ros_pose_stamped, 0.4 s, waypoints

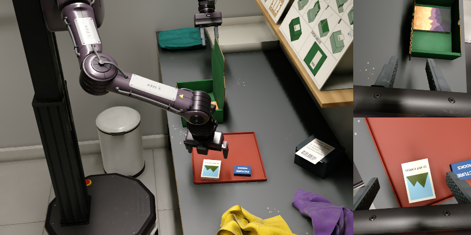R 449 -408 885, 16 43 -89, 93 -36 0, 108. L 540 152 1001, 1 -63 -78, -100 -1 0, 44. Base. Camera 276 -1600 1870, 5 82 -57, 100 -9 -4
right_pose: {position: {x: 0.4488, y: -0.4080, z: 0.8848}, orientation: {x: -0.803, y: -0.548, z: -0.194, w: 0.135}}
right_gripper: {position: 0.1076}
left_pose: {position: {x: 0.5397, y: 0.1520, z: 1.0015}, orientation: {x: 0.671, y: -0.662, z: 0.238, w: 0.234}}
left_gripper: {position: 0.0443}
base: {forward: 0.0000, left: 0.0000, turn_left: 0.000}

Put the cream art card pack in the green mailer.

right_pose: {position: {x: 0.4475, y: -0.4530, z: 0.8776}, orientation: {x: -0.768, y: -0.597, z: -0.183, w: 0.143}}
left_pose: {position: {x: 0.5403, y: 0.1517, z: 1.0011}, orientation: {x: 0.671, y: -0.662, z: 0.238, w: 0.234}}
